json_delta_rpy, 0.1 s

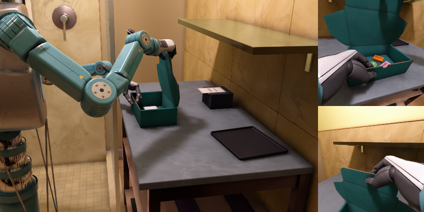R 614 -150 262, 39 63 -67, 92 -22 32, 0, tips 15 42 124, 18 54 125, 5 53 125. L 508 -63 52, -14 -69 -71, -98 20 0, 0, tips 15 -43 123, 21 -55 124, 5 -56 125. Base. Camera -25 -1290 526, 45 83 -34, 88 -47 1

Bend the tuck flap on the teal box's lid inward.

{"right": {"position": {"x": -3.9, "y": 0.9, "z": -1.7}, "rotation": {"roll": -1.1, "pitch": -4.0, "yaw": 0.0}}}
